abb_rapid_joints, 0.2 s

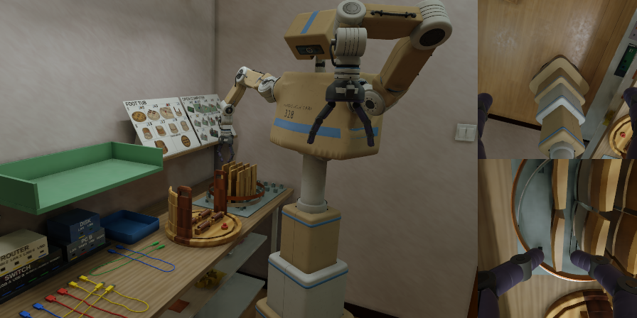R joints 42 110 -110 87 -24 17 -43, 15 -685 235, 0 0 -100, -46 89 0, 26, tips 0 -21 146, 0 21 146. L joints 156 44 -141 104 -84 41 -89, 335 400 561, 0 0 -100, 77 -64 0, 126, tips 0 75 146, 0 -74 147. Torso joints 740. Base. Camera 1030 982 716, -54 -81 -24, -84 55 2
T_ROB_R: MoveAbsJ [42.1,110.2,-110.4,87.0,-23.6,17.5,-42.7], vmax, fine, tool0;
T_ROB_R: g_MoveTo 25.6;
T_ROB_R: Set_thumb [0.0,-21.4,145.7];
T_ROB_R: Set_index [0.0,20.7,146.2];
T_ROB_L: MoveAbsJ [155.7,44.2,-140.8,103.6,-84.3,40.9,-88.9], vmax, fine, tool0;
T_ROB_L: g_MoveTo 126.1;
T_ROB_L: Set_thumb [0.0,74.6,146.0];
T_ROB_L: Set_index [0.0,-74.0,146.6];
Set_torso [739.6];
Set_base [0.0,0.0,0.0];

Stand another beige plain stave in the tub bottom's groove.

T_ROB_R: MoveAbsJ [42.5,108.7,-112.1,85.4,-22.1,17.8,-42.3], vmax, fine, tool0;
T_ROB_R: g_MoveTo 25.9;
